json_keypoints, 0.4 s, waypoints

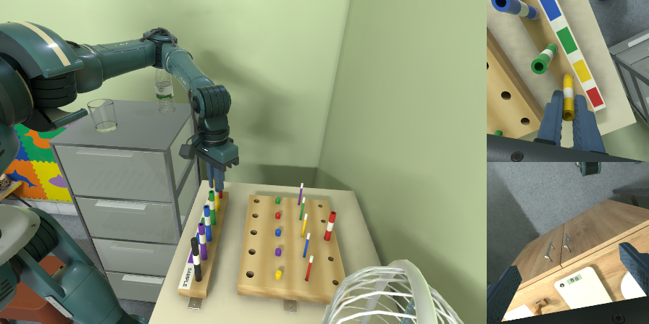R 305 -296 311, 0 0 -100, 0 100 0, 110. L 311 367 73, 0 0 -100, -92 40 0, 12. Base. Camera 568 -106 483, -31 78 -54, 93 38 2
{"right": {"points": [304.3, -296.4, 431.3, 304.5, -361.1, 311.2, 304.7, -231.1, 311.5]}, "left": {"points": [310.4, 366.3, 192.8, 296.3, 372.9, 72.8, 325.8, 360.2, 72.9]}, "base": [0.0, 0.0, 0.000]}

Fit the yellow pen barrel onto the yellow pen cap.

{"right": {"points": [306.0, -294.7, 432.0, 306.0, -359.7, 312.0, 306.1, -229.7, 312.1]}, "left": {"points": [309.8, 367.4, 191.7, 288.9, 376.3, 71.4, 333.0, 357.2, 72.0]}, "base": [0.0, -0.2, 0.000]}
